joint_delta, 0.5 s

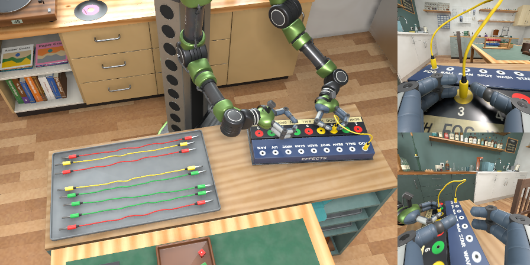R joints 36 -18 108 80 -92 -1, 489 -246 164, 95 28 -13, 29 -95 11, 23, tips 0 -20 130, 12 19 130, -12 20 130. L joints -14 21 44 88 -76 -22, 613 -109 61, 61 -78 -13, -79 -61 -6, 20, tips 0 19 129, 12 -18 130, -12 -17 130. Torso joints 616. Base. Camera 609 -1138 1269, -30 51 -81, 87 50 0

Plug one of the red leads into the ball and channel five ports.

R501499500500499499499t500500500i500500500m500500500 L527436606482473541503t500502501i500499501m500497501 B500500500
